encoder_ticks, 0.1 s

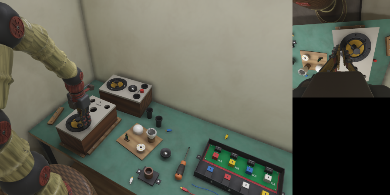R joints -30 -8 44 109 0 35 -155, 383 201 166, 0 0 -100, -9 100 0, 7. Torso joints 272. Base. Camera -30 -477 954, 61 45 -65, 59 -81 0
1710,1956,2548,3293,2044,2442,281,7,272,0,0,2048

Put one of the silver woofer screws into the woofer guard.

1709,1960,2553,3293,2044,2433,282,0,272,0,0,2048
